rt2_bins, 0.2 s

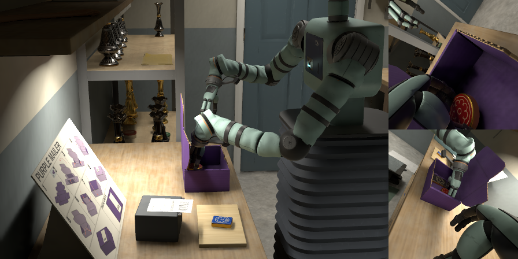R 400 -229 939, 0 0 -100, 53 85 0, 55, tips 13 5 105, 18 73 105, 3 73 105. L 480 6 831, 24 3 -97, -11 99 0, 45, tips 14 -5 105, 18 -64 105, 3 -61 105. Base. Camera 578 1565 1452, -6 -95 -30, -100 7 0

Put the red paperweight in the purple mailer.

0 128 128 128 128 128 128 79 128 128 128 128 128 128 128 128 128 128 128 120 128 128 128 159 128 128 128 128 128 128 128 128 128 128 128 128
